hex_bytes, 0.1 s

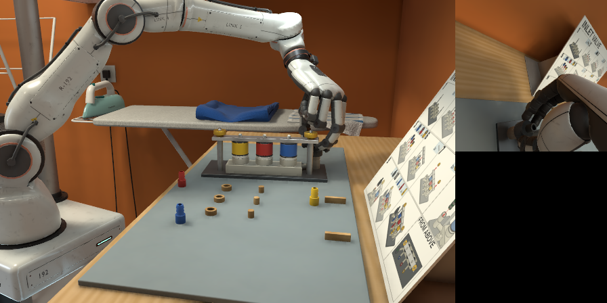R 209 238 972, -15 98 -12, 65 1 -76, 27, tips 21 42 177, 34 90 179, 9 90 178, -14 57 94, -30 56 84. Base. Camera 320, 0 26 97, 100 1 0

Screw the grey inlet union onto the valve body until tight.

7EF7FA7C17F0801781E5D8068107FC7FE7F27FA800800800800800800800800800800800800
